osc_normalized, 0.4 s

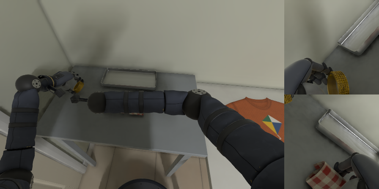R 496 124 14, 1 0 -100, 98 -18 1, 16, tips 15 28 124, 23 59 125, 7 59 125, -10 40 65, -21 39 59. L 598 316 51, 23 -4 -97, -89 41 -22, 51, tips 20 -23 128, 25 -92 127, 2 -84 130, -13 -91 121, -28 -92 108. Base. Camera 125 -3 583, 62 -2 -79, -4 -100 0

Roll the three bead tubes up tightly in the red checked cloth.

[0.000, 0.000, 0.000, 0.000, 0.000, 0.000, 0.66, 0.000, 0.000, 0.000, 0.000, 0.000, 0.000, 0.000, 0.000, 0.000, 0.000, 0.000, 0.000, 0.000, 0.000, 0.000, -0.168, -0.158, -0.022, -0.441, 0.047, -0.025, 0.25, 0.000, 0.000, 0.000, 0.000, 0.000, 0.000, 0.000, 0.000, 0.000, 0.000, 0.000, 0.000, 0.000, 0.000, 0.000, 0.000, 0.000, 0.000]
